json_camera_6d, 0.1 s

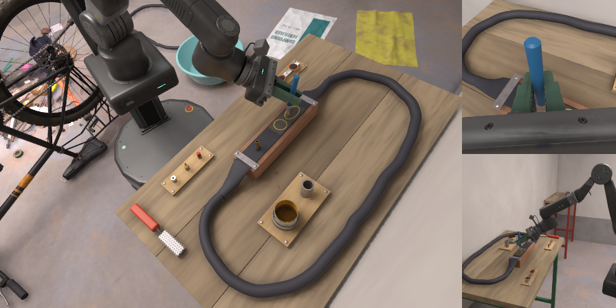R 156 -137 706, 89 37 27, -20 85 -49, 12. Camera 1462, -11 -52 -84
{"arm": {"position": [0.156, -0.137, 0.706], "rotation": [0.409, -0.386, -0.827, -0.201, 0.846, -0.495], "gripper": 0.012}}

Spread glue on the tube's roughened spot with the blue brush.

{"arm": {"position": [0.132, -0.113, 0.694], "rotation": [0.407, -0.387, -0.828, -0.204, 0.844, -0.495], "gripper": 0.000}}
